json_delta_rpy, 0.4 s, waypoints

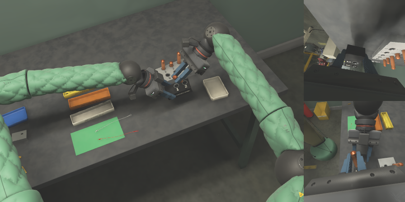R 786 313 185, -60 41 -69, 46 88 12, 15. L 785 346 89, 50 -48 -72, 70 72 1, 50. Camera 154 -126 1043, 46 42 -79, 58 -81 -10

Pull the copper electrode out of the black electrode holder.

{"right": {"position": {"x": 46.2, "y": -30.9, "z": -14.0}, "rotation": {"roll": -4.1, "pitch": -13.8, "yaw": 10.7}, "grip": 0.00}, "left": {"position": {"x": 32.5, "y": 8.8, "z": -23.3}, "rotation": {"roll": 5.9, "pitch": 5.7, "yaw": -6.1}, "grip": 0.36}}
